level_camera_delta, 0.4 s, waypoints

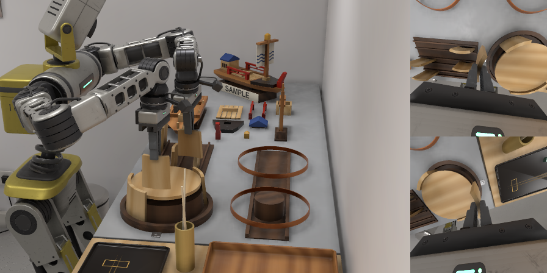R -127 602 1390, -1 100 -9, -22 -9 -97, 9. L -49 626 1629, 3 99 10, -30 10 -95, 9. Base. Camera 811, 0 37 93, 100 1 0

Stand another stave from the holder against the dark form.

R502555485500491501491 L491546458499519500491 B500500500
